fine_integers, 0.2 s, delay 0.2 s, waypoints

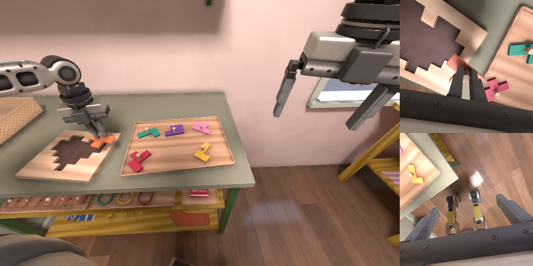R 391 -99 1093, 0 0 -100, 0 -100 0, 110. L 365 459 908, 0 -1 -100, 53 -85 1, 13. Base. Camera 119 26 1251, 70 23 -68, 31 -95 0
39090,-9921,109330,-31406,17,13,11000,36502,45851,90779,30114,8711,1,1285,0,0,0

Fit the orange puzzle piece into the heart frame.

39129,-9899,109299,-31416,16,3,11000,34163,51451,88116,29699,10303,1,953,-29,-1,3
